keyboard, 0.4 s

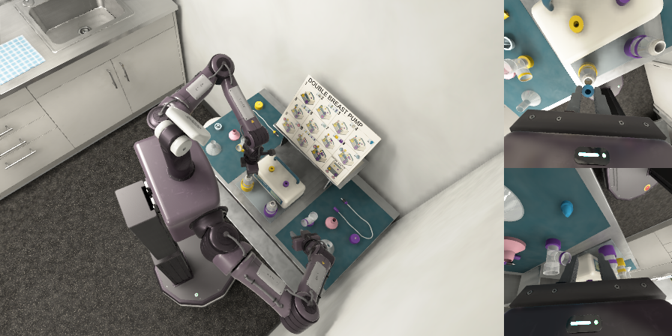R 302 1445 396, -19 79 59, -98 -9 -20, 37. L 87 1377 658, 0 100 -1, 14 -1 -99, 22. Base. Camera 1553, 6 90 44, 100 -7 0

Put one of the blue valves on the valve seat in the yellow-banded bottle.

R> d24 f26 s28 k14 e2 l6 L> x9
